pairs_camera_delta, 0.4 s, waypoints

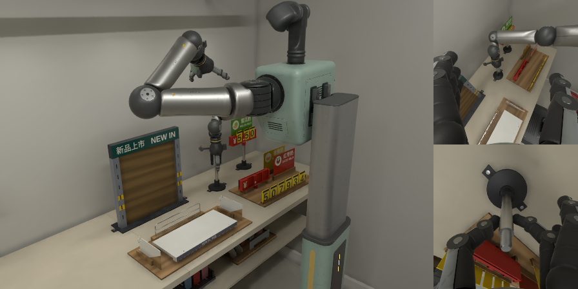R 4 127 1974, 6 95 32, -11 -31 94, 15, tips 0 -16 144, 23 78 145, 0 16 146, -23 79 145. L -32 -287 1477, 23 21 95, 96 13 -27, 126, tips 0 76 145, 23 -74 147, 0 -74 147, -23 -74 147. Base. Camera 898, -2 -94 -33

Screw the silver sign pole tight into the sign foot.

R: position x=-2 y=+1 z=-1 rotation rx=+0.0 ry=-0.2 rz=-0.1 grip=+3 thumb thumb_x=+0 thumb_y=-2 thumb_z=+0 index index_x=+0 index_y=+0 index_z=+0 middle middle_x=+0 middle_y=+0 middle_z=-1 ring ring_x=+0 ring_y=+0 ring_z=+0 | L: position x=-1 y=+0 z=+0 | base forward=+0 left=+0 turn_left=+0.0
